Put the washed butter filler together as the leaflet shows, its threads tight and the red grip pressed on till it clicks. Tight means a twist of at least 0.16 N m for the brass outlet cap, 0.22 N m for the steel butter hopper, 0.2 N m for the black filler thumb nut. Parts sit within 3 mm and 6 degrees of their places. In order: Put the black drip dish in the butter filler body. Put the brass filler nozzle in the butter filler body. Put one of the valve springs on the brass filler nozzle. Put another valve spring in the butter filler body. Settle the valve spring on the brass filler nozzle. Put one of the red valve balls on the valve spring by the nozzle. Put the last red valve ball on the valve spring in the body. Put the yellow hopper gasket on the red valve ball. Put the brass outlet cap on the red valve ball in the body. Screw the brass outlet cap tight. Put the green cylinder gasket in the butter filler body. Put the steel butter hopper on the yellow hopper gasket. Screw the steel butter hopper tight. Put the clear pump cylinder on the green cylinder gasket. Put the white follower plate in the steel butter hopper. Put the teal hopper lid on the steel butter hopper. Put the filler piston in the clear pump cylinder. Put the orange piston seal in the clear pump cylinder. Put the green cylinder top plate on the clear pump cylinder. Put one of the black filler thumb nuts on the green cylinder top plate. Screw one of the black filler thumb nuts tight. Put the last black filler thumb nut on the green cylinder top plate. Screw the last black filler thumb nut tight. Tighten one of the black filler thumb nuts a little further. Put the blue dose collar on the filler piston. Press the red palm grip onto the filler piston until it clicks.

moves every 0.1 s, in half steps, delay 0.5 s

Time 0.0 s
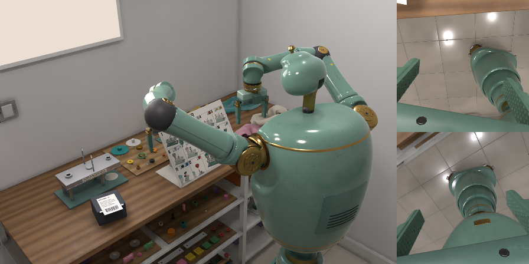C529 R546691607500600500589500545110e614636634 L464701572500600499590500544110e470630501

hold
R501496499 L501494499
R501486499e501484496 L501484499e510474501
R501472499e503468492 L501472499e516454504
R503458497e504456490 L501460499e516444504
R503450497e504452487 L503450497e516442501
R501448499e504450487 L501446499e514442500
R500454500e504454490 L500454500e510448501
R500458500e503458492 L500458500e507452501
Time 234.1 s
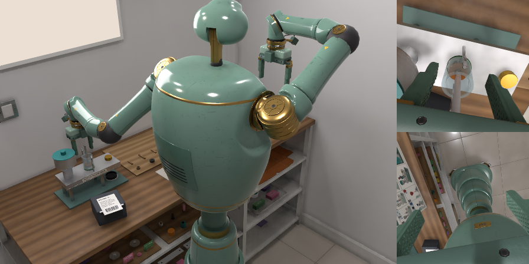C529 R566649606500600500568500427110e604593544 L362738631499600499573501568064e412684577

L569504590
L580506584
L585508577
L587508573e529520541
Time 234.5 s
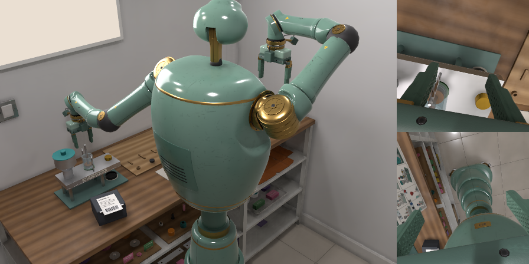C529 R565649606500600500568500427110e604593544 L359739649500600498573501568064e408681594

L579508562
L566506551
L550506537
L537504526
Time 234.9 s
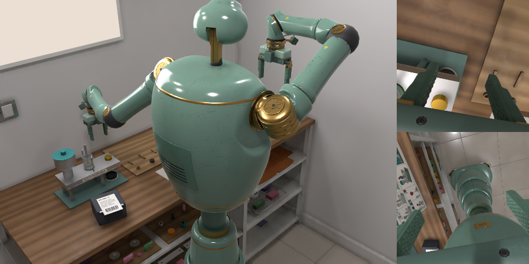C529 R566649606500600500568500427110e604593544 L374741668499600499574502568064e411683605

L521502514
hold
hold
L500498500
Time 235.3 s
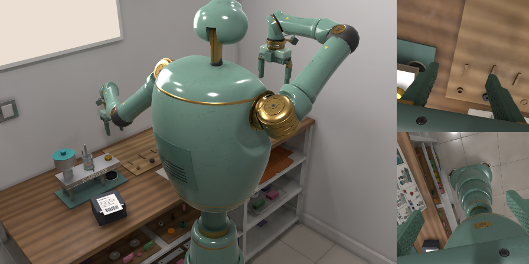C529 R566649606500600500568500427110e604593544 L390742681499600499573502568064e416686613

B501500500
B504500500
B508500500
B512500500
B516500500
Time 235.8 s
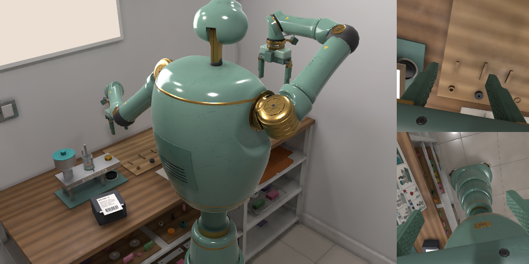C529 R566649606500600500568500427110e604593544 L393743683499600499574501568064e418686616

B520499501
B523499501
B526500500
B529500500
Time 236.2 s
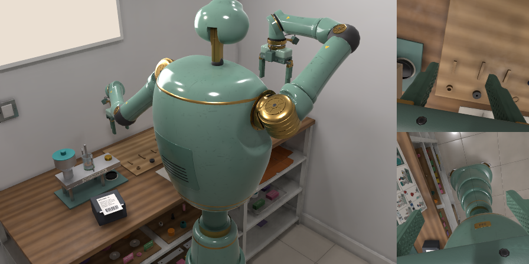C529 R568649608500600500568500427110e607593546 L396743685499600499574501568064e420686618

B531499501
B533499501
B535499500
B535499500
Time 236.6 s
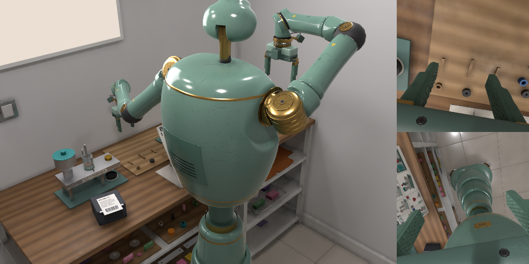C529 R574649613500600500568500427110e612593551 L401743690499600499573501568064e425686622

L500500500 B535500501
B536500501
B535499500
B534499500
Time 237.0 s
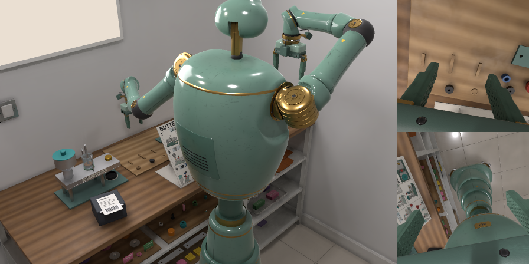C529 R585649624500600500569500427110e624593562 L413743701499600499573501568064e437686633

B532499501
B530499501
B528500500
B525500500
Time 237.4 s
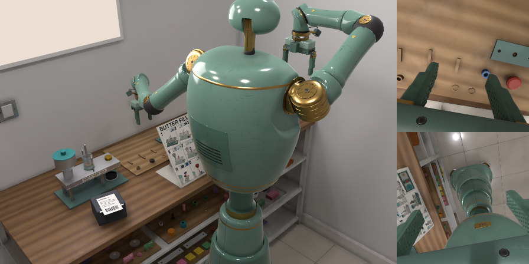C529 R596649634500600500569500427110e635593572 L424743711499600499573501568064e448686643

B521500501
B518500501
B514499500
B510499500
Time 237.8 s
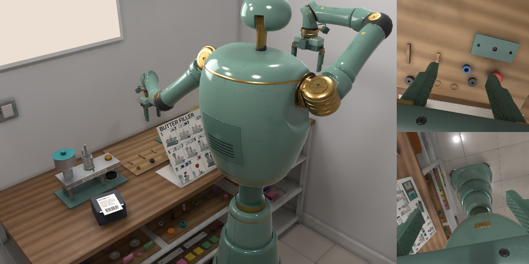C529 R606649643500600500569500427110e645593581 L433743719499600499573501568064e458686652

B506500500
hold
hold
hold
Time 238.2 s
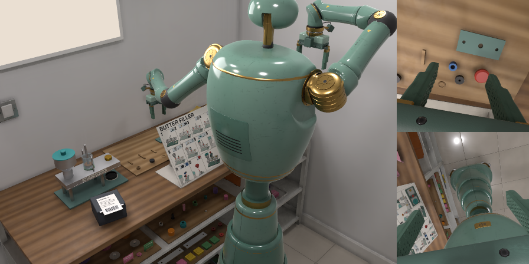C529 R612649648500600500569500428110e651593587 L439743724499600499573501568064e464686657

hold
hold
hold
hold
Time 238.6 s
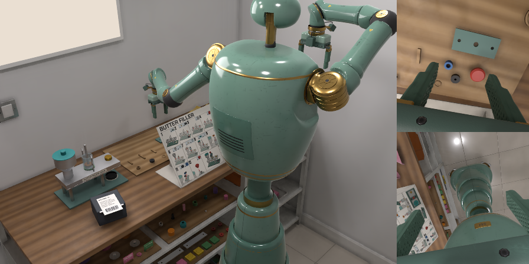C529 R613649649500600500569500428110e652593588 L440743725499600499573501568064e465686658

hold
R500506500e500506500 L500506500e492500498
R502522499e501522502 L500520500e484504495
R500534500e503534501 L500532500e478512493
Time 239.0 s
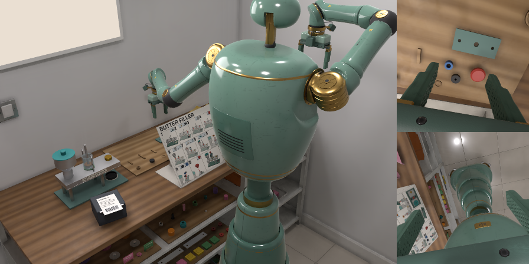C529 R613649649500600500569500428110e652593588 L440743725499600499573501568064e465686658

R500534500e503536501 L499534498e477510494
R499522498e501526502 L500524500e475498495
Le478484496
hold
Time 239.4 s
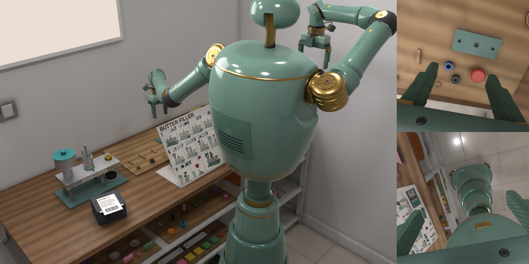C529 R613651649500600500569500428110e652595588 L440745725499600499573501568064e463687658

hold
hold
hold
L504514503500532500500
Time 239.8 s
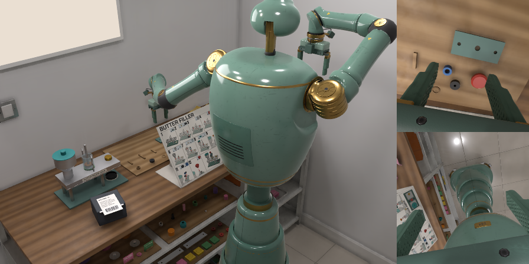C529 R613656649500600500569500428110e652600588 L440751725499600499573502568064e458687656

L506528506500564500500
R500500500 L506534511500578500500
L508534511500580500500
L508534511500582500500
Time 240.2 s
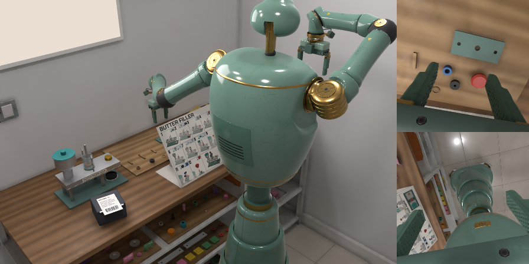C529 R613656649500600500569500428110e652600588 L440750725499600499573501568064e458686656

L508534511502584499500
L508536511502584499500
L506536511500584500500
L506534511501584502500
